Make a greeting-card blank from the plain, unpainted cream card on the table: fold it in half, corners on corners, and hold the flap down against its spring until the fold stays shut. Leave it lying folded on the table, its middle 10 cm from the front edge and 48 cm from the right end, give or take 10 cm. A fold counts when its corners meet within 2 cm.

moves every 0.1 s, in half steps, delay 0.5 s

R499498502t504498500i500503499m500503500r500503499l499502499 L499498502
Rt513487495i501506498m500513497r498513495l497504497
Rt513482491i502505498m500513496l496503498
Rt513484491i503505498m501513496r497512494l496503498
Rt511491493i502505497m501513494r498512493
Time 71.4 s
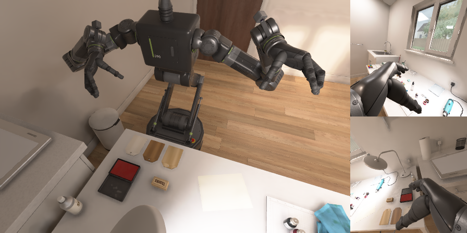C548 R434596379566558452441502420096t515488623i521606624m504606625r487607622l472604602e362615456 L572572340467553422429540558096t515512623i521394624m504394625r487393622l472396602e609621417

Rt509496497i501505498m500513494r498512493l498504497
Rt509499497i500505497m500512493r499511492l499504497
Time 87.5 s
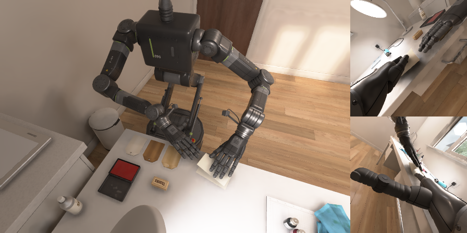C548 R503674355525593473565464433096t622501532i527644597m505653602r483645597l460626582e405628421 L547670335485597481562524574030t556396574i527355595m504347602r483355597l460378587e606635430

R500498493 L499504502
R500496497 Lm500500501l500499498
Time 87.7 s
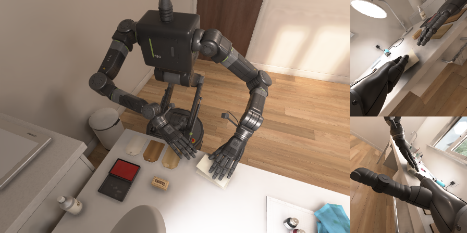C548 R500672353525593474565464433096t622501532i527644597m505653602r483645597l460626582e404626420 L546674334482596479562528574030t556396574i527355595m504347602r483355597l460378587e604637431

Ll500498497
hold
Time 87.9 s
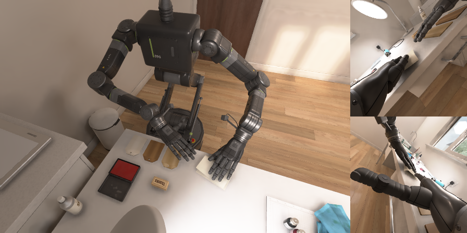C548 R500671350525593474565464433096t622501532i527644597m505653602r483645597l460626582e405624419 L546676334481596477561530573030t556396574i527355595m505347601r483355597l460378586e604638432

Lt500501501
R507500497500498500500 Lm500501501
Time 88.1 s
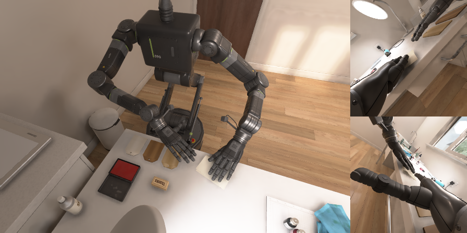C548 R500671349525593474565464433096t622501532i527644597m505653602r483645597l460626582e405623418 L546677334480595476561531573030t556396574i527355595m505346601r483355597l460378586e603639432

R517504490500496500500
R525510476500494500500 Lm499502502
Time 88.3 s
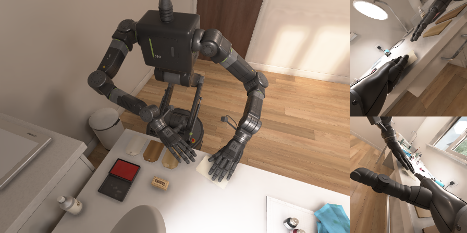C548 R500671349525593474565464433096t622501532i527644597m505653602r483645597l460626582e405623418 L546677334480595476561531573030t556396574i527355595m505346601r483355597l460378587e603639432

R527516463
R522520462
